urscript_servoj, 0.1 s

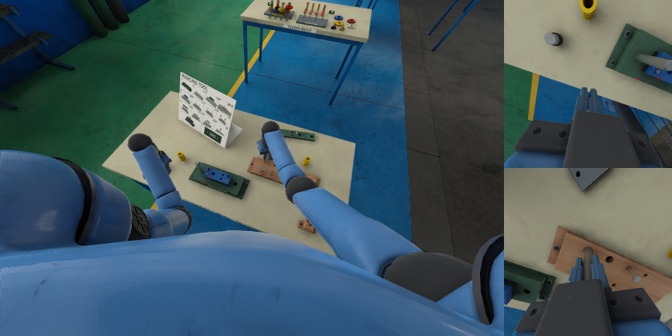R joints -24 37 49 0 -86 0, 594 11 82, 0 0 -100, 41 -91 0, 17. L joints 40 11 102 0 -112 -41, 396 479 145, 0 0 -100, -2 -100 0, 5. Torso joints 828. Base. Camera 95 11 875, 46 8 -88, 16 -99 0
servoj([-0.4149, 0.6429, 0.8621, -0.0002, -1.5054, -0.0076]) # right
rq_move(208) # right
servoj([0.6960, 0.1844, 1.7747, -0.0019, -1.9601, -0.7128]) # left
rq_move(241) # left
set_torso([0.828])
set_base([0.000, 0.000, 0.0000])

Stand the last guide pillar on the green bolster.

servoj([-0.4170, 0.6288, 0.9518, 0.0004, -1.5812, -0.0052]) # right
rq_move(232) # right
servoj([0.6972, 0.1833, 1.7764, -0.0014, -1.9603, -0.7138]) # left
rq_move(235) # left
set_base([0.000, 0.000, -0.0002])
